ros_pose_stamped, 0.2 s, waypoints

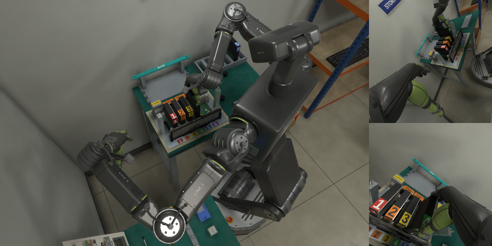R 365 23 193, 3 1 -100, 93 -37 2, 96, tips 15 -9 124, 20 106 124, 4 104 126, -12 99 122, -28 99 105. L 346 447 270, -1 -1 -100, -49 87 -1, 96, tips 15 12 123, 21 -106 124, 4 -106 125, -13 -107 122, -28 -104 102. Base. Camera -106 602 1136, 36 -39 -85, -76 -65 -2
right_pose: {position: {x: 0.3654, y: 0.0225, z: 0.1926}, orientation: {x: 0.827, y: 0.562, z: 0.014, w: 0.005}}
right_gripper: {position: 0.0960}
right_thumb: {thumb_x: 0.0155, thumb_y: -0.0090, thumb_z: 0.1240}
right_index: {index_x: 0.0205, index_y: 0.1055, index_z: 0.1241}
right_middle: {middle_x: 0.0036, middle_y: 0.1036, middle_z: 0.1258}
right_ring: {ring_x: -0.0121, ring_y: 0.0991, ring_z: 0.1217}
right_little: {little_x: -0.0281, little_y: 0.0990, little_z: 0.1051}
left_pose: {position: {x: 0.3461, y: 0.4474, z: 0.2704}, orientation: {x: 0.254, y: -0.967, z: 0.005, w: 0.007}}
left_gripper: {position: 0.0960}
left_thumb: {thumb_x: 0.0151, thumb_y: 0.0120, thumb_z: 0.1231}
left_index: {index_x: 0.0211, index_y: -0.1057, index_z: 0.1242}
left_middle: {middle_x: 0.0040, middle_y: -0.1062, middle_z: 0.1253}
left_ring: {ring_x: -0.0126, ring_y: -0.1069, ring_z: 0.1215}
left_little: {little_x: -0.0282, little_y: -0.1044, little_z: 0.1022}
base: {forward: 0.0000, left: 0.0000, turn_left: 0.000}

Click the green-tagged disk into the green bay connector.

right_pose: {position: {x: 0.3647, y: 0.0211, z: 0.1726}, orientation: {x: 0.827, y: 0.561, z: 0.018, w: 0.003}}
right_gripper: {position: 0.0838}
right_thumb: {thumb_x: 0.0177, thumb_y: 0.0370, thumb_z: 0.1250}
right_index: {index_x: 0.0193, index_y: 0.0805, index_z: 0.1292}
right_middle: {middle_x: 0.0040, middle_y: 0.0882, middle_z: 0.1263}
right_ring: {ring_x: -0.0121, ring_y: 0.0989, ring_z: 0.1218}
right_little: {little_x: -0.0280, little_y: 0.0988, little_z: 0.1051}
left_pose: {position: {x: 0.3459, y: 0.4474, z: 0.2705}, orientation: {x: 0.254, y: -0.967, z: 0.005, w: 0.007}}
base: {forward: 0.0001, left: 0.0001, turn_left: 0.000}
